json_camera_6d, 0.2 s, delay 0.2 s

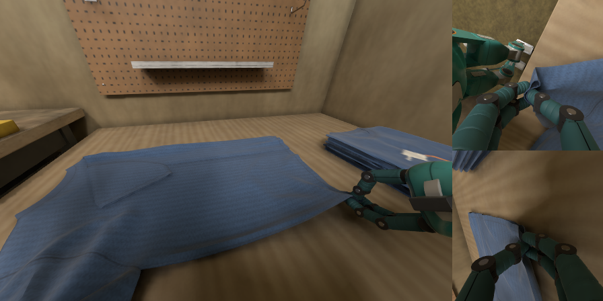R 252 93 285, -15 32 94, 15 94 -30, 0, tips 0 -6 146, 12 1 146, -12 3 147. L -184 161 82, 16 91 37, -56 -22 80, 0, tips 0 6 146, 12 -4 148, -12 -1 147. Base. Head -12 30. Camera 264, 0 -87 -50
{"right": {"position": [0.252, 0.093, 0.285], "rotation": [0.977, -0.101, 0.189, 0.154, 0.943, -0.296], "gripper": 0.000, "thumb": [0.000, -0.006, 0.146], "index": [0.012, 0.001, 0.146], "middle": [-0.012, 0.003, 0.147]}, "left": {"position": [-0.184, 0.161, 0.082], "rotation": [-0.809, 0.341, -0.479, -0.564, -0.223, 0.795], "gripper": 0.000, "thumb": [0.000, 0.006, 0.146], "index": [0.012, -0.004, 0.148], "middle": [-0.012, -0.001, 0.147]}, "base": [0.000, 0.000, 0.000], "head": [-0.211, 0.522]}

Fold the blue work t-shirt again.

{"right": {"position": [0.252, 0.090, 0.285], "rotation": [0.977, -0.100, 0.188, 0.154, 0.942, -0.299], "gripper": 0.000, "thumb": [0.000, 0.027, 0.122], "index": [0.012, -0.024, 0.130], "middle": [-0.012, -0.025, 0.130]}, "left": {"position": [-0.185, 0.154, 0.081], "rotation": [-0.815, 0.331, -0.476, -0.560, -0.235, 0.794], "gripper": 0.000, "thumb": [0.000, -0.027, 0.122], "index": [0.012, 0.025, 0.130], "middle": [-0.012, 0.025, 0.130]}, "base": [0.000, 0.000, 0.000], "head": [-0.211, 0.522]}
